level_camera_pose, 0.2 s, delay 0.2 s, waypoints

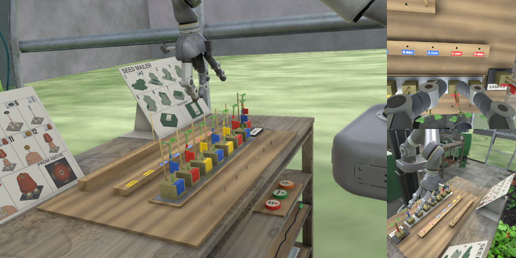R -2 187 1109, 6 99 9, 48 -10 87, 13, tips 0 -20 176, 30 125 157, 0 17 178, -30 125 157. Camera 381, -2 26 96, 100 8 0
R499547527506599509548490587013t500500500i500500500m500500500r500500500

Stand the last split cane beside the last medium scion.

R475549532506599509547489587013t500501500i500499501
